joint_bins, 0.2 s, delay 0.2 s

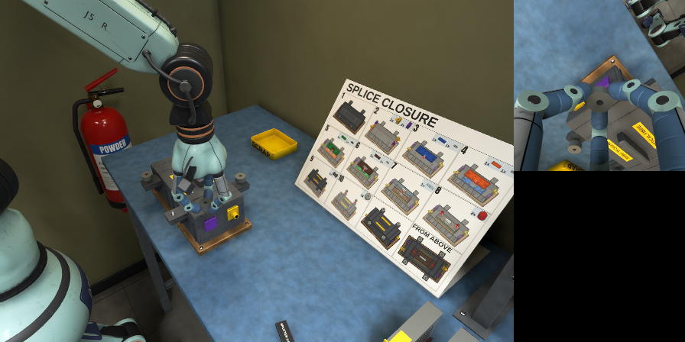R joints 27 1 123 6 49 -140, 310 -156 155, -1 1 -100, -34 94 1, 20, tips 0 -18 146, 16 9 146, -15 9 146. Torso joints 259. Base. Camera 121 -600 581, 46 66 -60, 81 -59 -2

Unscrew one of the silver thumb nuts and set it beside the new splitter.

140 150 97 130 138 171 9 128 128 128 128 128 128 127 128 129 128 128 128 128
